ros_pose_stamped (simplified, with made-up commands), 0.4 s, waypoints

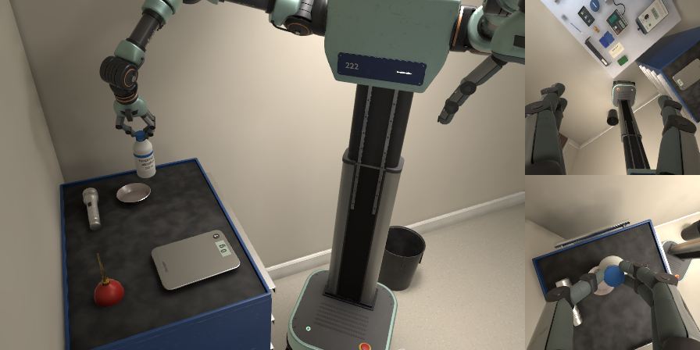R 366 -638 210, -35 -16 -92, -48 87 3, 19, tips 0 -18 144, 12 17 145, -12 20 146. L 659 236 547, 0 0 -100, 0 -100 0, 126, tips 0 75 145, 12 -74 147, -12 -74 147. Camera 1272 130 808, -77 -32 -55, -38 92 1
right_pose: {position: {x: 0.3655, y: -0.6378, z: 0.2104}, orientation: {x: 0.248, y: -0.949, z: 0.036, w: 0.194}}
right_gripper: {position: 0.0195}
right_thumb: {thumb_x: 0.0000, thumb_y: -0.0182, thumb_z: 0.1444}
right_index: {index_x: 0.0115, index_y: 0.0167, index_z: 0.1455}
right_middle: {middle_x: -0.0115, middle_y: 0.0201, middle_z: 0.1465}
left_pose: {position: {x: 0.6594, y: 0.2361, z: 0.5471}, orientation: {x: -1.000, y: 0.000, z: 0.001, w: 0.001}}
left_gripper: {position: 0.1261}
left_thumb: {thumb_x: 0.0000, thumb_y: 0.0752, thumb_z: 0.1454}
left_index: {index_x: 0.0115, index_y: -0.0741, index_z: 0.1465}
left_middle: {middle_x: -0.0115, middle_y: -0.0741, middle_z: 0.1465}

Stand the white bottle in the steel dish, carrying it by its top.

right_pose: {position: {x: 0.4068, y: -0.6482, z: 0.2043}, orientation: {x: 0.381, y: -0.907, z: 0.067, w: 0.165}}
right_gripper: {position: 0.0047}
right_thumb: {thumb_x: 0.0000, thumb_y: 0.0005, thumb_z: 0.1360}
right_index: {index_x: 0.0115, index_y: 0.0032, index_z: 0.1399}
right_middle: {middle_x: -0.0115, middle_y: 0.0023, middle_z: 0.1396}
left_pose: {position: {x: 0.6592, y: 0.2365, z: 0.5472}, orientation: {x: -1.000, y: 0.000, z: 0.001, w: 0.001}}
